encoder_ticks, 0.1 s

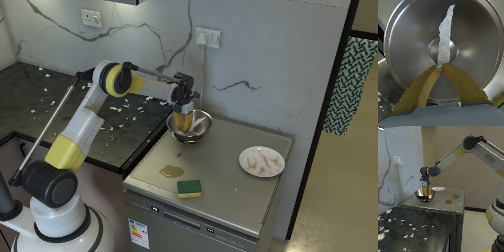R joints 9 55 124 0 90 8, 713 -109 60, 0 0 -100, -29 -96 0, 6. Torso joints 151. Camera -459 -695 1070, 72 34 -60, 43 -90 0
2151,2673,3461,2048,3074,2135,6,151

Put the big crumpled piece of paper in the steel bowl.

2154,2701,3476,2048,3074,2132,40,151
